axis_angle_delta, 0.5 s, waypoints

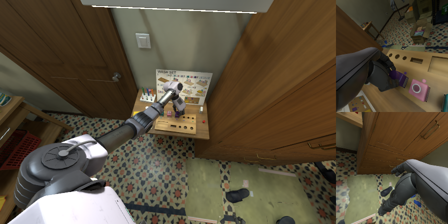R 270 -330 84, 0 0 -100, 100 0 0, 96, tips 15 -12 123, 26 105 124, 5 106 125, -16 106 122, -40 102 103. L 565 301 100, 0 1 -100, -1 100 1, 25, tips 16 -25 124, 22 -66 125, 5 -65 125, -12 -43 56, -28 -40 51. Base. Head 45 60. Camera 207 47 856, 35 36 -87, 71 -70 0

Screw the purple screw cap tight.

right position: 0.0 0.0 0.0; rotation: -0.54 -0.36 -0.76 0.9; thumb: 0.0 0.0 0.0; index: 0.0 0.0 0.0; ring: 0.0 0.0 0.0
left position: 0.2 0.1 -0.1; rotation: 0.01 0.00 1.00 56.3; gripper: 3.5; thumb: -0.1 0.3 0.0; index: 0.1 -0.6 0.0; middle: 0.0 -0.7 0.0; ring: 0.0 0.2 0.8; little: 0.0 0.2 0.7
base: 0.0 -0.1 0.0
